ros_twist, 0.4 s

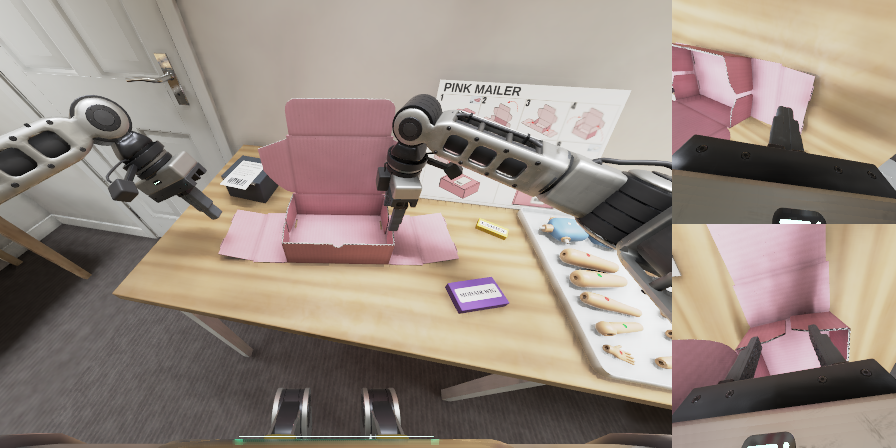R 470 -124 884, 1 1 -100, -100 2 -1, 66. L 446 257 911, -3 -45 -89, 10 89 -45, 0. Base. Head 0 49. Camera 117 0 1247, 66 0 -75, 0 -100 0

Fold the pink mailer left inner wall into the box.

right_twist: {linear: {x: 0.000, y: 0.000, z: 0.000}, angular: {x: 0.00, y: 0.00, z: 0.00}}
right_gripper: {position: 0.068}
left_twist: {linear: {x: 0.039, y: 0.107, z: -0.117}, angular: {x: -0.10, y: 0.33, z: 0.70}}
left_gripper: {position: 0.000}
cmd_vel: {linear: {x: 0.000, y: 0.000}, angular: {z: 0.000}}
head: {pan: 0.00, tilt: 0.00}
